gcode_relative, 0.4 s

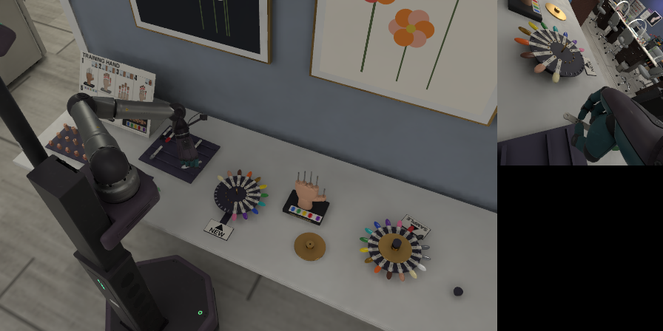R 415 20 75, -2 1 -100, -57 -82 0, 1, tips 17 34 106, 19 56 108, 7 45 63, -10 42 56, -22 42 51. Base. Camera -384 -880 1501, 50 39 -78, 57 -82 -4

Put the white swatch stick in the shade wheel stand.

G91 G1 X-8.9 Y-80.5 Z-2.4 A0.4 B0.6 C-26.1 S0.0
